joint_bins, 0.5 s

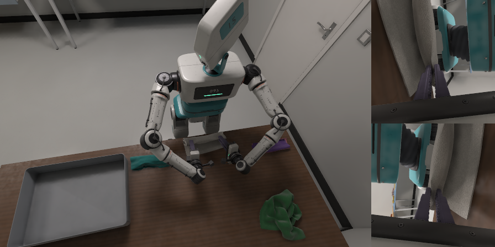R joints 81 23 -114 75 141 -100 -42, 274 -116 858, -89 10 -44, 44 1 -90, 13. L joints 79 18 -114 74 143 -97 -39, 268 76 852, -89 -11 -43, -44 0 90, 8. Torso joints 347. Base. Camera 718 -305 1888, -49 15 -86, 19 98 6

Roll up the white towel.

123 114 124 96 127 120 112 15 123 120 129 107 123 122 119 13 128 128 128 128
